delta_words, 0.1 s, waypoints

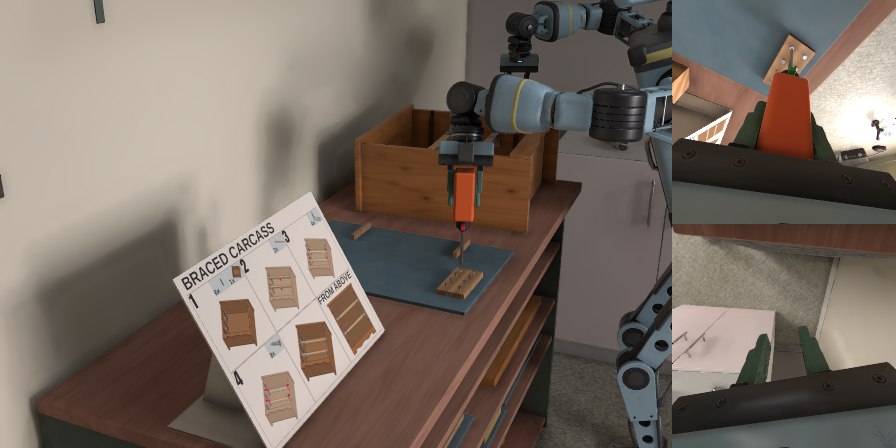R 537 531 2414, 1 100 5, -99 0 15, 34. L 252 564 1569, -7 93 -35, 99 1 -17, 42. Base. Camera 750, -1 36 93, 100 2 0

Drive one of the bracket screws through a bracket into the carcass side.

R near 1 L down 1 tipaway 0 close 10 B500500500
